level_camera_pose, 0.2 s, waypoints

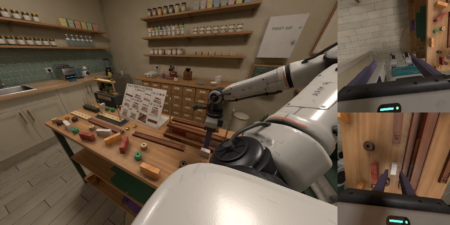R 200 418 438, 0 100 0, 45 0 89, 41. L -299 31 -33, 0 100 0, 46 0 89, 128. Base. Head -63 29. Camera 522, 0 48 88, 100 0 0
R550605360500600500545500589041 L425508242500600500546500589128 B500500500 E500500

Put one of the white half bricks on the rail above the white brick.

R550610360
